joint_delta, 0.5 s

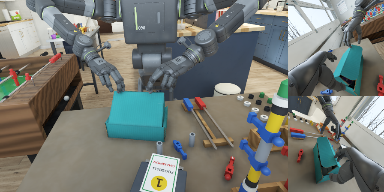R joints 116 48 -142 120 -2 -9 100, 435 -111 146, 14 26 -96, 61 74 29, 51, tips 14 15 124, 24 85 125, 7 79 125, -10 41 61, -22 40 55. L joints 112 43 -135 110 16 1 88, 467 72 163, 7 -35 -93, -58 75 -32, 87, tips 15 4 124, 24 -98 126, 7 -97 125, -10 -40 66, -21 -39 59. Torso joints 289. Base. Camera 1033 92 450, -87 -13 -48, -12 99 -5

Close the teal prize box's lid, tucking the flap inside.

R501498499498501504499497t500500500i499496500m499498500r500500500l500500500 L648317377549687343609497t500497500i500503500m500502500r500500500l500500499 B500500500
